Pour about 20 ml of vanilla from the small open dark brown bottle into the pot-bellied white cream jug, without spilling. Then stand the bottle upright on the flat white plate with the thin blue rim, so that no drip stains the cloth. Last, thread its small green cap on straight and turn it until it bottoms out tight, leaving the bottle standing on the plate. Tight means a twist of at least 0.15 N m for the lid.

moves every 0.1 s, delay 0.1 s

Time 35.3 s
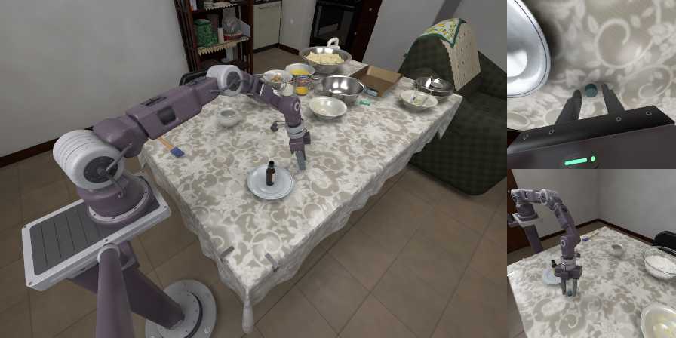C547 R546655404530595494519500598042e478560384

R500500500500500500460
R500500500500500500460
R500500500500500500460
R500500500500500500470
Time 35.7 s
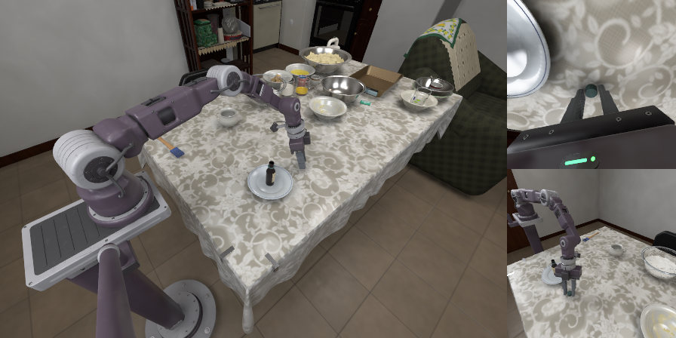C547 R546655404530595494519500598023e478560384

hold
hold
hold
hold
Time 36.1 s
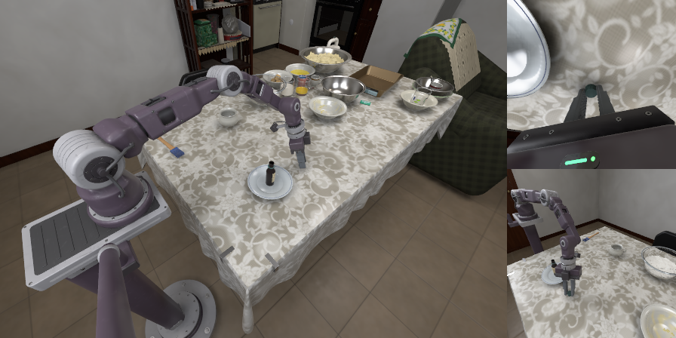C547 R546655404530595494519500598023e478560384

hold
hold
R499490500500493500500
R498479499500484500500
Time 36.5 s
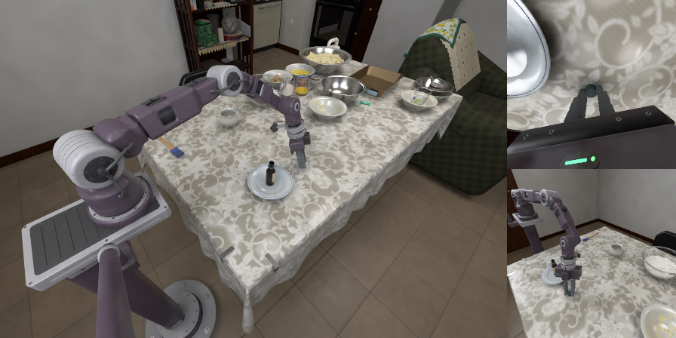C547 R546655404530595494518500598023e478560384

R496469498500475500500
R494462498500468500500
R492460497500465501500
R491462497499464501500
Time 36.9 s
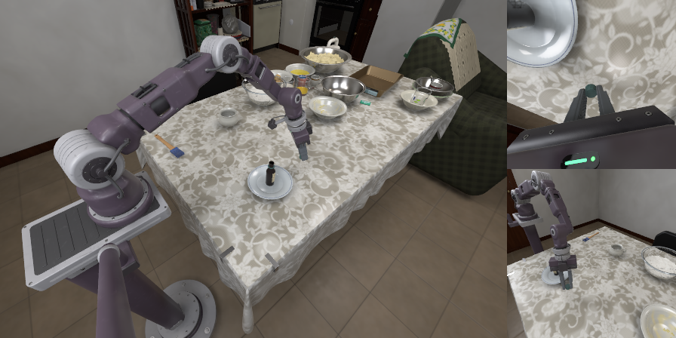C547 R544641403531595507480500598023e478543380

R490466496499464501500
R489469495500465500500
R488472493500464501500
R486476493500464501500
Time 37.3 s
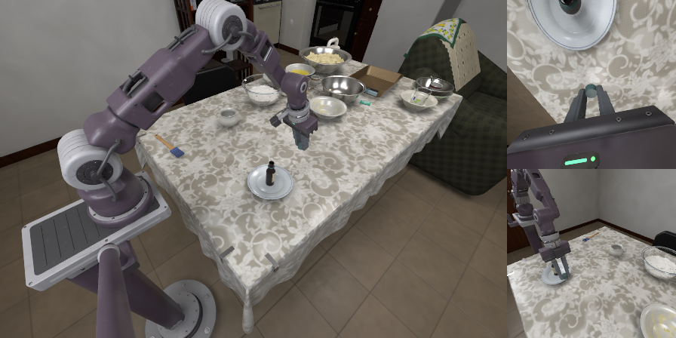C547 R540627401524595520434501575023e482526365

R485481491500464501500
R483486490500465501500
R481491488500464501500
R479496486500464501500
